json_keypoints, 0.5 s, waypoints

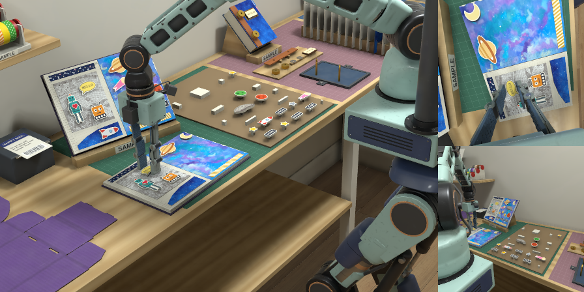R 480 418 36, 0 -1 -100, -100 -4 0, 30. Base. Camera -633 1444 917, 57 -66 -49, -77 -63 -4
{"arm": {"points": [480.0, 418.1, 156.2, 504.7, 418.5, 36.1, 454.5, 416.5, 36.3]}, "base": [0.0, 0.0, 0.000]}

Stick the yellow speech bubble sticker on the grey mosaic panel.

{"arm": {"points": [479.7, 417.9, 164.3, 504.8, 418.2, 44.2, 454.0, 416.2, 44.3]}, "base": [-0.1, 0.0, 0.000]}
